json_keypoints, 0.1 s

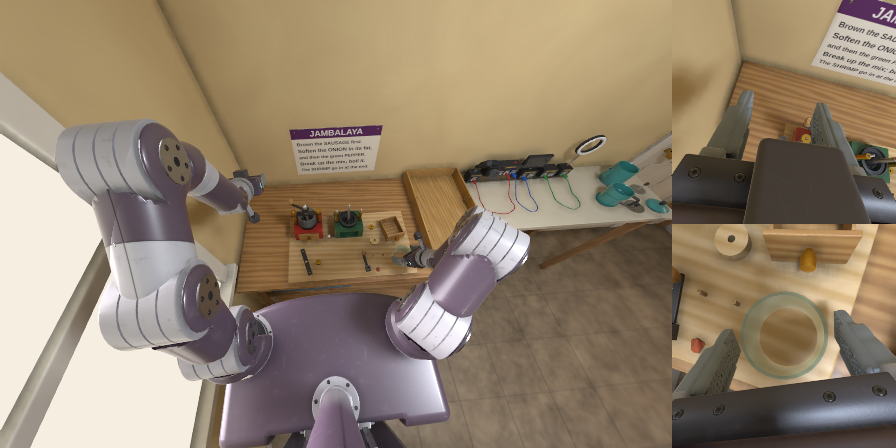R 384 -344 929, 51 24 -83, 43 -90 0, 94. L 536 214 1297, 82 5 -57, 6 -100 0, 60. Base. Camera 11 -8 1838, 52 -5 -85, -10 -100 0
{"right": {"points": [322.8, -372.6, 1028.1, 359.4, -292.2, 928.8, 408.0, -395.3, 928.7]}, "left": {"points": [438.1, 208.8, 1365.2, 538.6, 174.5, 1296.5, 534.1, 254.4, 1296.7]}, "base": [0.0, 0.0, 0.000]}

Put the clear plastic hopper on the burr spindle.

{"right": {"points": [326.5, -370.2, 1019.2, 363.4, -290.1, 919.8, 411.9, -393.3, 920.1]}, "left": {"points": [437.7, 208.9, 1365.3, 538.3, 174.5, 1296.6, 533.8, 254.4, 1296.7]}, "base": [0.1, 0.1, 0.000]}
